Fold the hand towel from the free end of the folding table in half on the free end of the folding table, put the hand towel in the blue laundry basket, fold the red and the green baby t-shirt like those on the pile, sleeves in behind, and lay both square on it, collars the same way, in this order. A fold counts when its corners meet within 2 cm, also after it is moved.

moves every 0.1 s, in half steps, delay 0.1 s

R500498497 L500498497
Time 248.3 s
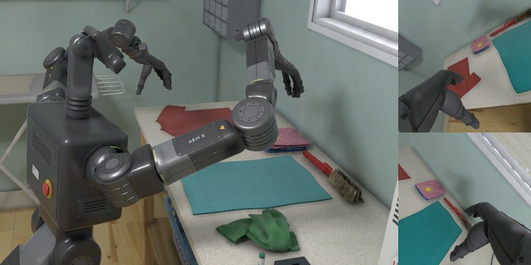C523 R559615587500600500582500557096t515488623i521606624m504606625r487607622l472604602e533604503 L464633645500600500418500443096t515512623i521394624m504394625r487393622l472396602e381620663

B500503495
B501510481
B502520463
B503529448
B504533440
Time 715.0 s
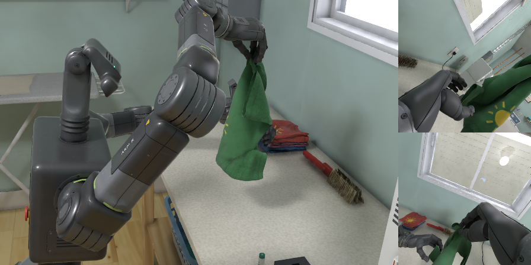C523 R533575547528585544587458525000t514539625i521553626m504550627r487547622l472549609e496571444 L541636566480500402402505520050t515485624i521421625m504421625r488420622l473418609e452656629

L497500492
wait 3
Lt500494500i500505500m500505500r500505500l500504500
hold
Lt500494500i500505500m500505500r500505500l500504500
Lt500496500i500505500m500505500r500505500l500504500
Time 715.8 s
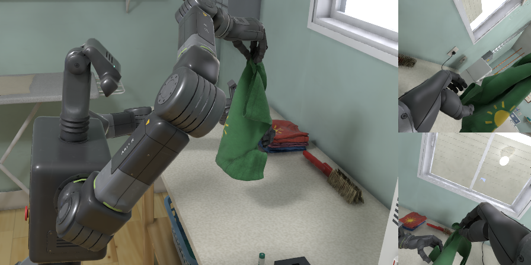C523 R533575547528585544587458525000t514539625i521553626m504550627r487547622l472549609e496571444 L541637565480500402402505520040t515480624i521425626m504425625r488424622l472422609e452657629

Lt500496500i500506500m500505500r500506500l500504500
Lt500496500i500506500m500505500r500506500l500504500
Lt500496500i500506500m500505500r500506500l500505500
Lt499496500i500506500m500505500r500506500l500505500
Lt499496500i500506500m500505500r500506500l500505500
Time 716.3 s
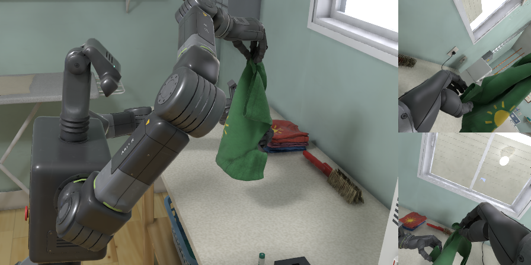C523 R533575547528585544587458525000t514539625i521553626m504550627r487547622l472549609e496571444 L541637566480500402402505520026t516475625i521434626m504433625r488434622l472429609e452657629

Lt500495500i500506500m500505500r500506500l500505500
Lt500495500i500506500m500505500r500506500l500505500
Lt500495500i500506500m500505500r500506500l500505500
Lt500495500i500506500m500505500r500506500l500506500
Lt500495500i500506500m500505500r500506500l500506500
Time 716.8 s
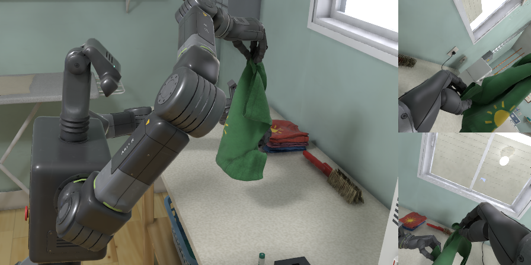C523 R533575547528585544587458525000t514539625i521553626m504550627r487547622l472549609e496571444 L541637566480500402402505520012t515468625i521442626m504440626r488442622l472436609e452657629

Lt500495500i500507500m500505500r500506499l500506500
Lt500495500i500507499m500505500r500506499l500506500
Lt500495500m500506500r500505500l501506500
Lt500493500i500505499m500506500l501506500
Lt500492499m500505499l500506500
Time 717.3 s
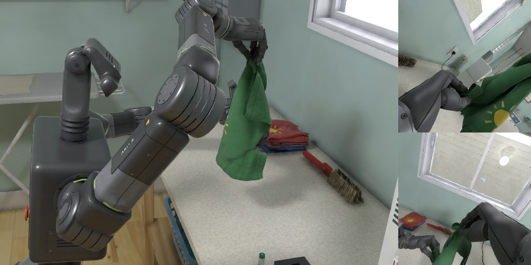C523 R533575547528585544587458525000t514539625i521553626m504550627r487547622l472549609e496571444 L541637566480500402402505520000t515463625i521449626m504448626r488451622l472446610e452657629

Lt501494498i500504499m500502499
Lt501488496i499506498m500504498
Lt502483494i499509497m500505497
Lt502481493i499510496
hold
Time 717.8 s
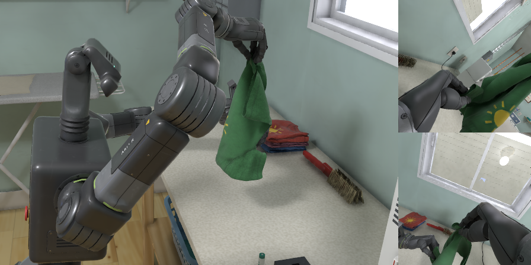C523 R533575547528585544587458525000t514539625i521553626m504550627r487547622l472549609e496571444 L541637566480500402402505520000t514462625i522450626m504451626r488453622l472452610e452657629

Lt502482494
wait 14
Lt502479492i497511495m501506497
Li497512495
hold
hold
R503498489503498500500 L493486504510496496500e492492506
R507498482506498503500 L489474511520490494500e485484513
R510498476507498504500 L487466516524486493500e480480514
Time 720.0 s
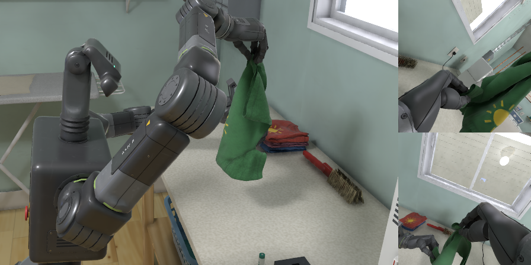C523 R534575547528585545587458526000t514539625i521553626m504550627r487547622l472549609e497571443 L541635566482504402402506518000t514461625i522449626m504450626r488453622l472452610e451656630

R507498476507496504500 L487470513524488493500e482480513
R507496479507496504500 L486468514524488493500e482472513
R508498477506496506500 L486470514525488494500
R508498477507496504500 L486468514524488493500
R508500477507496504500 L487470513523488494500
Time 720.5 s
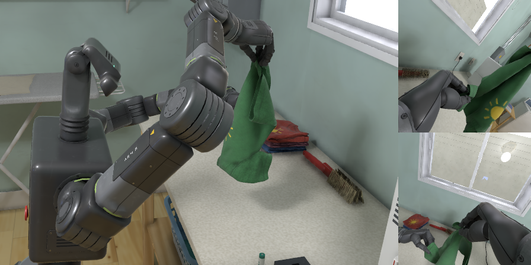C523 R536575541522583552588460526000t514539625i521553626m504550627r487547622l472549609e500575436 L538628571495528404401509508000t514461625i522449626m504450626r488453622l472452610e445647634

R508498477507498504500 L487470513523486494500
R508498477507498504500 L487468513524486493500
R508498477507498504500 L486468514524488493500
R507498479507496504500 L487470513525488494500
R508498480507496504500 L489464509525488497500
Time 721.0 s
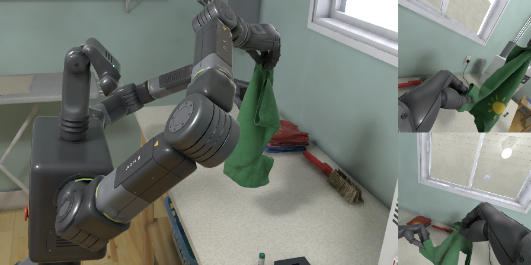C523 R539575536517580557589462526000t514539625i521553626m504550627r487547622l472549609e502579430 L535621576508548413401514498000t514461625i522449626m504450626r488453622l472452610e440639636

R508498480507496504500 L490460504524488498500
R508498480509496506500 L494456503523490500500
R508498483509496506500 L494456503525490500500
R510500482509498506500 L493456501525490500500
R508500483509498506500 L493458501524488498500
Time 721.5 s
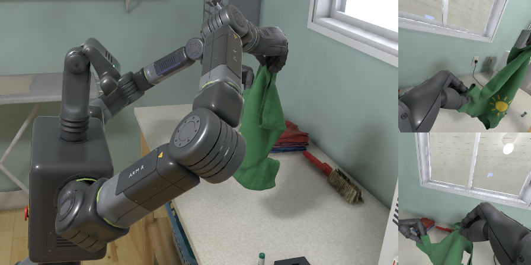C523 R541575533512577563590465526000t514539625i521553626m504550627r487547622l472549609e505583425 L534612578516566426401515492000t514460625i522449626m504450626r488453622l472452610e442629636

R507498482510496504500 L492456503524488498500
R508498483510496504500 L492456503525490500500e510454490
R508498483509496506500 L493456501524490501500
R508498483509496506500 L494458500523490500500t503479492
R508500483509496506500 L493458501524488498500
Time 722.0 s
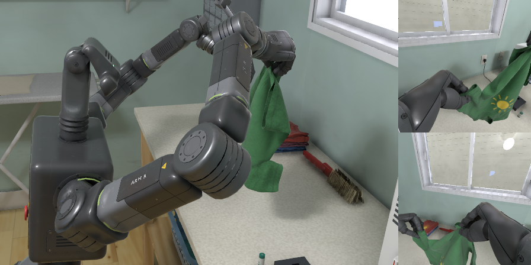C523 R544575529506572569591467527000t514539625i521553626m504550627r487547622l472549609e507587420 L533602580523579444403518486000t514460625i522449626m504450626r488453622l472452610e445618633

R508500483509496506500 L493458501525488500500
R507498482509496506500 L493456501525490500500
R507498482509498506500 L494458500524490501500
R508500483510498504500 L497456494524490501500
R510500484510498504500 L501452484525490503500
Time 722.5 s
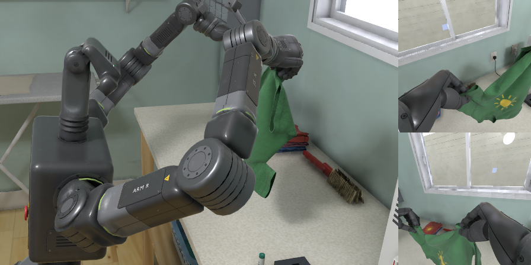C523 R546575526501566575591469527000t514539625i521553626m504550627r487547622l472549609e508592416 L532592581527590465404521480000t514460625i522449626m504450626r488453622l472452610e449607628

R511502483509496506500 L504448479527490501500
R508500483509496506500e498514484 L505448477525490503500e521438453
R508500483510498504500 L503448480527490504500e515438450
R507500484510498504500 L503450480527490504500e511436446
R507502484510496504500 L503448480525490503500e509440445
